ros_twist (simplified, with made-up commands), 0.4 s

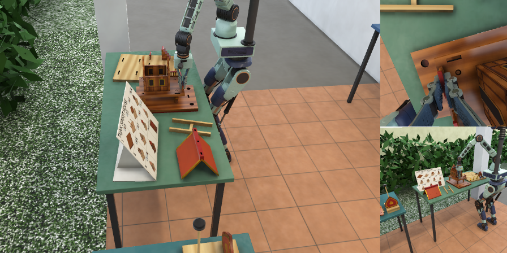R 350 372 877, -1 -1 -100, 100 -4 -1, 6. Base. Camera 590 1979 1903, -14 -76 -63, -99 15 4

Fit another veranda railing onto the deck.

twist: {linear: {x: -0.001, y: 0.000, z: -0.022}, angular: {x: 0.00, y: 0.00, z: 0.00}}
gripper: {position: 0.000}
cmd_vel: {linear: {x: 0.000, y: 0.000}, angular: {z: 0.000}}
